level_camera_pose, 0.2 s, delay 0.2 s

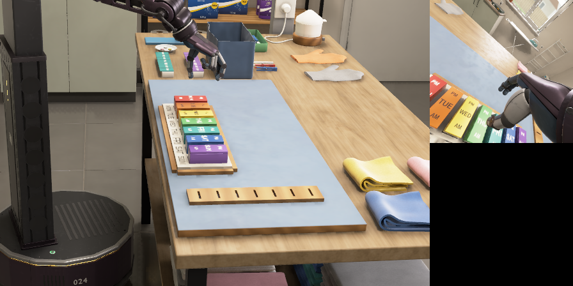R 4 590 1747, 0 100 0, 100 0 4, 55, tips 12 6 104, 20 73 106, 6 73 106, -8 34 56, -18 33 50. Base. Camera 773, 2 41 91, 100 -5 0
R501648687500600500600500504055t500500500i500500500m500500500r500500500l500500500 B500500500

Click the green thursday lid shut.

R502648689501600500592499539055
